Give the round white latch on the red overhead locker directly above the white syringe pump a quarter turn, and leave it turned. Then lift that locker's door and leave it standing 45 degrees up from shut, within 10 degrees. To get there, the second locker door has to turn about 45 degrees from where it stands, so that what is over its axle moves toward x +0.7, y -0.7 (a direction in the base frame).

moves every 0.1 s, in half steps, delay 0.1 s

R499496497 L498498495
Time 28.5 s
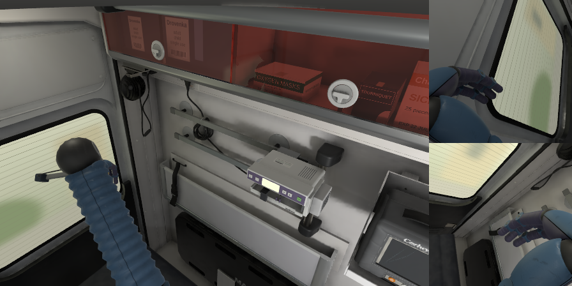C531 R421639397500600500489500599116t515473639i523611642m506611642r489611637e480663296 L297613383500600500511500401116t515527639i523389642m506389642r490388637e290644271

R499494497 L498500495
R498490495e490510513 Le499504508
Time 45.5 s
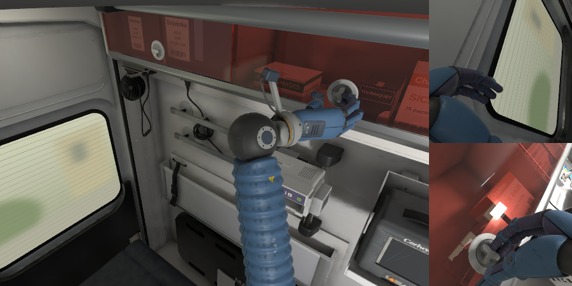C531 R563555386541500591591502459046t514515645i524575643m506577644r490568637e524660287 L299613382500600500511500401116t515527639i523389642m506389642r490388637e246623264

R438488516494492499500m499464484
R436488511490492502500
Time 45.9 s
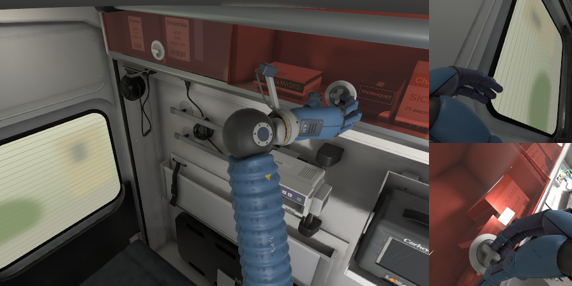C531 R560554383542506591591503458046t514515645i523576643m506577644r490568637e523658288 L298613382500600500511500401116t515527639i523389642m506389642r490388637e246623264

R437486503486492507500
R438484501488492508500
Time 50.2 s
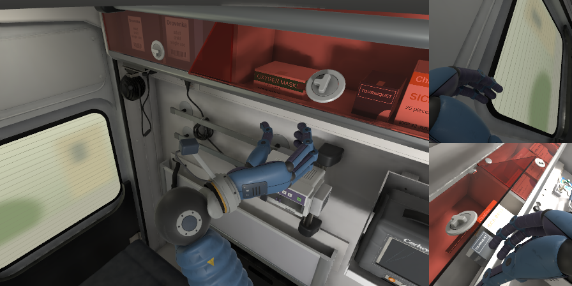C531 R531562357538476589591494459053t515509644i526578643m506575642r490575637e540678276 L298613382500600500511500401116t515527639i523389642m506389642r490388637e248621264

R452536446510500491500t500489498i499509500m500510500r500511500
R468522464507500494500t500490498i500510500m500510500r500511500
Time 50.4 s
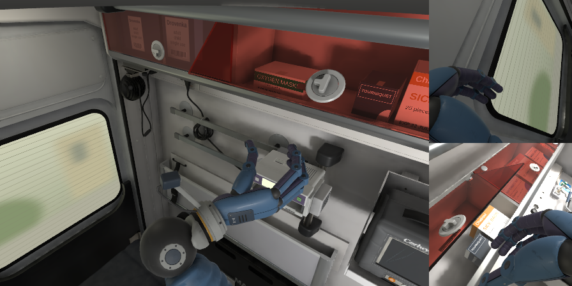C531 R527567351537472588591492459063t515503643i524581643m506580642r490580637e544683271 L298614382500600500511500401116t515527639i523389642m506389642r490388637e248622265

R483508484t500490501i500510499m500511500r500511500
Rt501495501i500510499m500511500r500510500
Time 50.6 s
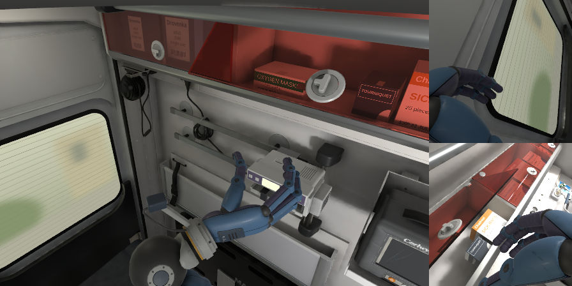C531 R522570345536467587591491459079t515494642i523589643m506588642r490589638e546685269 L298614383500600500511500401116t515527639i523389642m506389642r490388637e248622265

Rt500487498i500510500m500511500r500510500
Rt500487497i500511500m500510500r500510500
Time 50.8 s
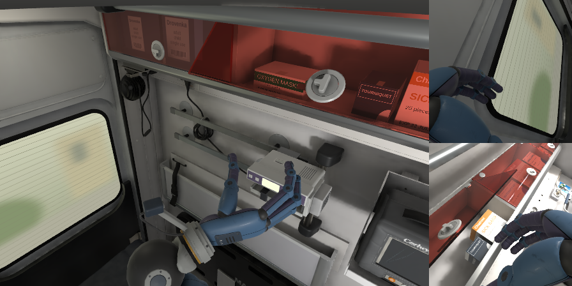C531 R522571345536467587591491459091t515490644i523595642m506596642r489596638e546685269 L297614383500600500511500401116t515527639i523389642m506389642r490388637e248622265

Rt500487496i500511500m500510499r500511500
Rt500491497i500508500m500508500r500509500
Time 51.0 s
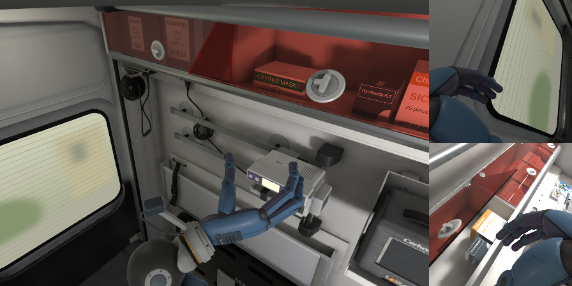C531 R522571345536467587591491459106t515482642i523603642m506603643r489603638e546685269 L298614383500600500511500401116t515527639i523389642m506389642r490388637e248622265

Rm500505500
R497496497
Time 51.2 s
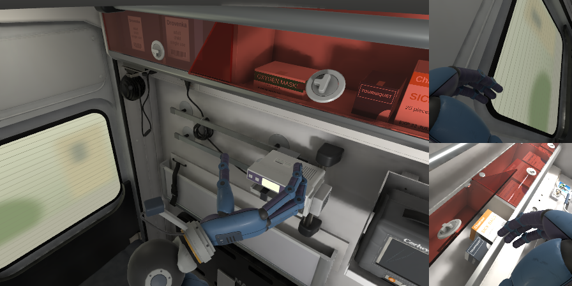C531 R522571345536467587591491459116t515475639i523609642m506609642r489610638e546685269 L298614383500600500511500401116t515527639i523389642m506389642r490388637e248622265

R497496497
hold
